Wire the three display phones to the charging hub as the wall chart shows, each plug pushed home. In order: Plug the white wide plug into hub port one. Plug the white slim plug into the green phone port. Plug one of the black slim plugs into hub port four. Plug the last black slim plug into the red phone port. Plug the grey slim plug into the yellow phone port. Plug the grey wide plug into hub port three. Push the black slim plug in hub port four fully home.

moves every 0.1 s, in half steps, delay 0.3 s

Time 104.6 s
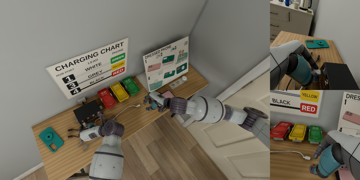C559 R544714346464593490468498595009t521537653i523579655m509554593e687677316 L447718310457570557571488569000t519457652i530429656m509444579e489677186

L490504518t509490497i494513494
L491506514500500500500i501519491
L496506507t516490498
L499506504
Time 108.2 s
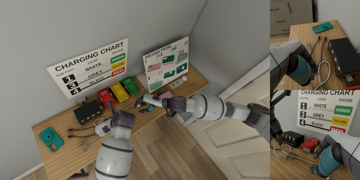C559 R529706336448584485428467561009t521537653i523579655m509554593e691671319 L478708313494588548572470563000t509447648i525434654m509444579e492677194

R471484479519472524500 L546486517497510479500
R470484480519474524500 L532488511497508485500
R471486479519476524500 L519494505498504490500e501496508
R469488477516478524500 L509498502499502494500
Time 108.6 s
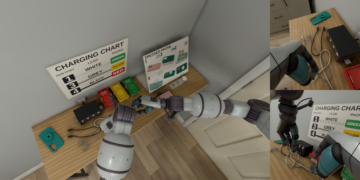C559 R522702332439578485424448539009t521537653i523579655m509554593e689666323 L489705317513589544571461559000t510447649i527435655m509444579e494677199

R470492480515480523500
R468500482513484519500 Lt510489497
R467506483511488515500
R466514485508492509500
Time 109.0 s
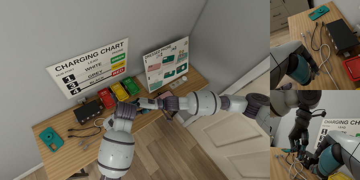C559 R516699328429569484430432519009t521537653i523579655m509554593e684659328 L493704318520588543570457557000t510447649i527435655m509444579e495677202

R468518489503494505500
R479512493
hold
L500500500
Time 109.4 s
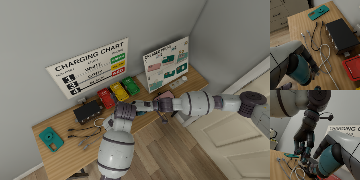C559 R509700324424563483435424508009t521537653i523579655m509554593e676658330 L493704318520588543570457557000t510447649i527435655m509444579e495677202

hold
hold
Lt509489497
R498502499 L498502499
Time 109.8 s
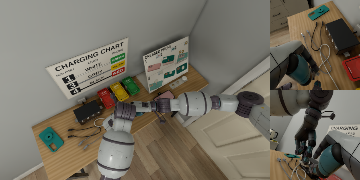C559 R507701324424563482436424508009t521537653i523579655m509554593e673659330 L493704318520588543570457557000t510447649i527435655m509444579e495677202

hold
hold
hold
hold
hold
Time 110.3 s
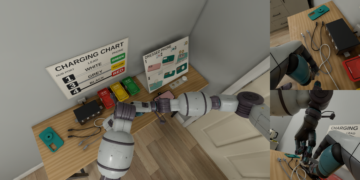C559 R507701324424563482435424508009t521537653i523579655m509554593e673659330 L493704318520588543570457557000t510447649i527435655m509444579e495677202

R483478499511490499500e476464519 L494506485501494508500
R465456495523478498500e448418540 L489510470503488518500t508490497
R457442496527474496500 L485512462503486521500
R460452495525474495500 L483514460503486521500
R471462497519480495500 L487516463503486521500
